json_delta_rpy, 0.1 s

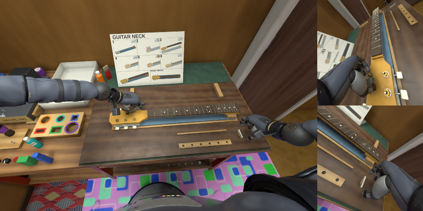R 334 -457 906, 0 0 -100, 100 -9 0, 36, tips 15 11 125, 15 82 126, 6 43 74, -10 40 66, -22 39 60. L 526 49 905, 0 0 -100, -34 94 0, 9, tips 18 -30 107, 18 -64 108, 7 -44 73, -10 -40 65, -21 -38 58. Base. Head -9 54. Camera 122 -12 1493, 58 -9 -81, -16 -99 0

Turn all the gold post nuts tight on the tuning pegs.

{"left": {"position": {"x": -0.2, "y": -1.0, "z": 6.0}, "rotation": {"roll": 0.0, "pitch": 0.0, "yaw": -0.5}}}
